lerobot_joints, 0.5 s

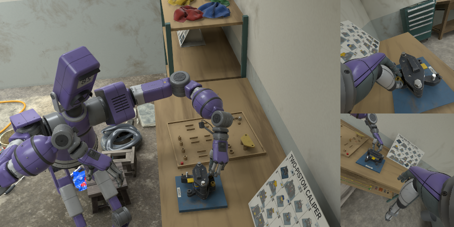R joints 130 42 -66 111 -88 81 -156, 481 -55 1089, 0 1 -100, 67 74 1, 96, tips 15 -12 123, 21 106 124, 4 106 125, -13 107 122. L joints -31 107 52 82 132 -53 -28, 536 379 914, -14 -26 -96, -90 43 1, 11, tips 15 -32 125, 23 -57 125, 6 -58 126, -10 -43 56. Torso joints 345. Base. Camera 1479 -371 2014, -71 43 -55, 56 83 -7
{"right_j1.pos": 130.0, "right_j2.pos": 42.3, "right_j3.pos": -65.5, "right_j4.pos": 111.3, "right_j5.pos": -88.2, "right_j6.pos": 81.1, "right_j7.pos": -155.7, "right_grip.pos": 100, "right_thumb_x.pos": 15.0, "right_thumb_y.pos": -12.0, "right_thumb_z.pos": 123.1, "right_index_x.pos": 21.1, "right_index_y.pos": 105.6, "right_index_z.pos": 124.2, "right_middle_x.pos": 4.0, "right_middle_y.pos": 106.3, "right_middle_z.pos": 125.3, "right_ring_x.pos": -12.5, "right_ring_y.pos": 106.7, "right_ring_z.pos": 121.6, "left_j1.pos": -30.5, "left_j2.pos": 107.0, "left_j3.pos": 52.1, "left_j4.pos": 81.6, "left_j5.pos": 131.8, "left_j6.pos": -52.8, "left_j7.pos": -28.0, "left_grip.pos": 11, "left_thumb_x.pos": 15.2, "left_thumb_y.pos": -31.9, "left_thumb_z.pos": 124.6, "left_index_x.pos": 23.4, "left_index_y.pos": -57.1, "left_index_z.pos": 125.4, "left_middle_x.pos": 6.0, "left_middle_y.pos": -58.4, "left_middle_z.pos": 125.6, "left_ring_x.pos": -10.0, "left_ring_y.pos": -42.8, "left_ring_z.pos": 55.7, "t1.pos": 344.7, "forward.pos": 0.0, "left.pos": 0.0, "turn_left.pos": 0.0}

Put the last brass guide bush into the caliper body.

{"right_j1.pos": 130.0, "right_j2.pos": 42.3, "right_j3.pos": -65.5, "right_j4.pos": 111.3, "right_j5.pos": -88.2, "right_j6.pos": 81.1, "right_j7.pos": -155.7, "right_grip.pos": 100, "right_thumb_x.pos": 14.9, "right_thumb_y.pos": -12.0, "right_thumb_z.pos": 123.1, "right_index_x.pos": 21.1, "right_index_y.pos": 105.6, "right_index_z.pos": 124.2, "right_middle_x.pos": 3.9, "right_middle_y.pos": 106.3, "right_middle_z.pos": 125.3, "right_ring_x.pos": -12.6, "right_ring_y.pos": 106.7, "right_ring_z.pos": 121.6, "left_j1.pos": -29.0, "left_j2.pos": 106.3, "left_j3.pos": 51.1, "left_j4.pos": 84.1, "left_j5.pos": 127.5, "left_j6.pos": -50.6, "left_j7.pos": -26.3, "left_grip.pos": 0, "left_thumb_x.pos": 15.3, "left_thumb_y.pos": -43.8, "left_thumb_z.pos": 121.3, "left_index_x.pos": 22.3, "left_index_y.pos": -51.4, "left_index_z.pos": 123.5, "left_middle_x.pos": 5.8, "left_middle_y.pos": -50.8, "left_middle_z.pos": 122.0, "left_ring_x.pos": -9.9, "left_ring_y.pos": -42.1, "left_ring_z.pos": 56.3, "t1.pos": 344.7, "forward.pos": 0.0, "left.pos": 0.0, "turn_left.pos": 0.0}
